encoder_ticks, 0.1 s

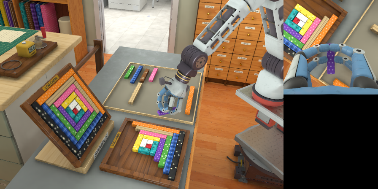R joints 5 25 111 -7 19 100, 926 -66 73, 43 -8 -90, -17 -99 1, 0, tips 18 -9 130, 18 4 130, -18 16 131, -18 -16 131. Torso joints 290. Base. Camera 1444 629 758, -42 -70 -58, -87 50 2
2109,2328,3310,1972,2259,3186,0,18,-9,130,18,4,130,-18,16,131,-18,-16,131,290,0,0,2048

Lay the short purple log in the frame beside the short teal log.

2051,2391,3200,1826,2330,3466,0,18,-8,130,18,2,129,-18,12,129,-18,-12,129,290,0,0,2048
